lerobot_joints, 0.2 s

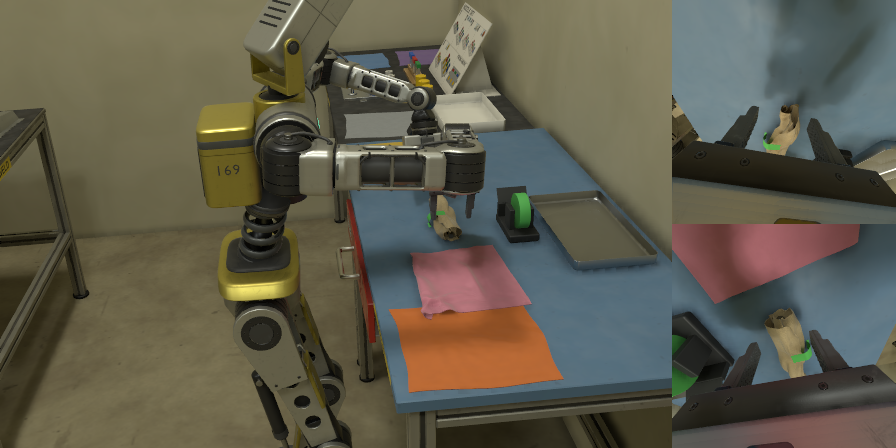R joints 86 8 -99 90 88 -65 -6, 403 91 943, 0 27 -96, -100 4 1, 69. L joints 78 75 -92 109 100 -66 -63, 390 291 936, 2 -35 -94, 100 -2 2, 69. Torso joints 461. Base. Camera 67 -1479 1713, 4 90 -44, 100 -7 -6
{"right_j1.pos": 86.3, "right_j2.pos": 7.8, "right_j3.pos": -99.0, "right_j4.pos": 89.9, "right_j5.pos": 88.4, "right_j6.pos": -65.1, "right_j7.pos": -5.5, "right_grip.pos": 63, "left_j1.pos": 77.9, "left_j2.pos": 75.3, "left_j3.pos": -92.2, "left_j4.pos": 108.6, "left_j5.pos": 100.4, "left_j6.pos": -66.2, "left_j7.pos": -62.6, "left_grip.pos": 62, "t1.pos": 461.3, "forward.pos": 0.0, "left.pos": 0.0, "turn_left.pos": 0.0}

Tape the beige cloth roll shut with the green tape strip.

{"right_j1.pos": 85.9, "right_j2.pos": 10.1, "right_j3.pos": -98.7, "right_j4.pos": 94.3, "right_j5.pos": 85.0, "right_j6.pos": -61.4, "right_j7.pos": -3.9, "right_grip.pos": 67, "left_j1.pos": 75.5, "left_j2.pos": 79.5, "left_j3.pos": -91.4, "left_j4.pos": 108.2, "left_j5.pos": 105.6, "left_j6.pos": -61.0, "left_j7.pos": -70.8, "left_grip.pos": 67, "t1.pos": 461.4, "forward.pos": 0.0, "left.pos": 0.0, "turn_left.pos": 0.0}
